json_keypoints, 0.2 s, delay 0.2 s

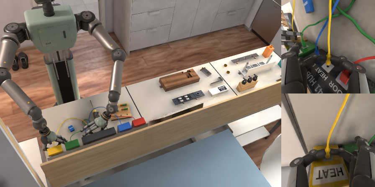R 715 -188 44, 28 15 -95, -15 98 11, 7, tips 0 -14 129, 23 78 145, 0 10 130, -23 77 145. L 697 61 45, 21 -67 -72, 6 74 -67, 6, tips 0 14 129, 23 -78 145, 0 -10 132, -23 -78 145. Base. Camera 1573 -81 1558, -56 30 -77, 39 92 7
{"right": {"points": [681.7, -206.9, 158.0, 716.9, -201.6, 42.6, 712.8, -175.4, 45.7], "thumb": [0.0, -14.1, 128.6], "index": [23.0, 77.7, 145.2], "middle": [0.0, 10.2, 130.5], "ring": [-23.0, 77.3, 145.0]}, "left": {"points": [671.8, 141.1, 130.6, 697.4, 70.9, 35.8, 695.9, 51.6, 53.3], "thumb": [0.0, 13.8, 129.3], "index": [23.0, -77.6, 145.3], "middle": [0.0, -10.0, 131.6], "ring": [-23.0, -77.8, 145.4]}, "base": [0.0, 0.0, 0.000]}

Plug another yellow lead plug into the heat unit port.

{"right": {"points": [693.9, -205.3, 161.4, 730.1, -196.3, 46.9, 727.1, -176.7, 49.2], "thumb": [0.0, 5.8, 113.8], "index": [23.0, 77.0, 145.1], "middle": [0.0, -20.8, 104.0]}, "left": {"points": [693.4, 144.0, 132.5, 716.4, 68.6, 41.5, 713.4, 54.1, 54.9], "thumb": [0.0, -7.2, 113.2], "index": [23.0, -77.5, 145.4], "middle": [0.0, 23.0, 102.6], "ring": [-23.0, -77.2, 145.3]}, "base": [0.1, 0.0, 0.000]}
